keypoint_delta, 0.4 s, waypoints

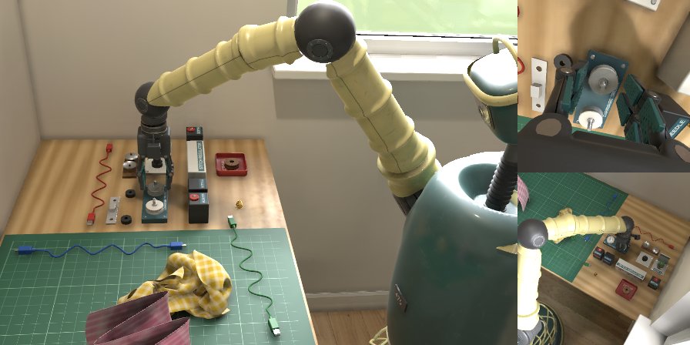R -214 821 1201, 0 100 0, 99 0 12, 53. Base. Camera 877, 4 54 84, 100 -7 0

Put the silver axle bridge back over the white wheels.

R475465481507499501493499499 B500500500
